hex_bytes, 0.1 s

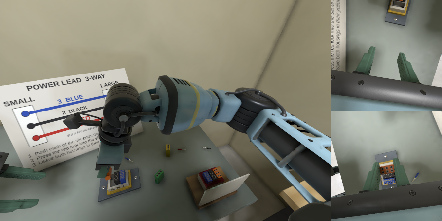R -172 320 178, -42 90 -13, -29 -1 96, 27. L -301 304 117, 34 89 32, 33 20 -92, 46. Base. Camera 424, 0 59 81, 100 0 0

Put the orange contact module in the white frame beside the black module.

800800800800800800CBF80080080080080080094D800800800
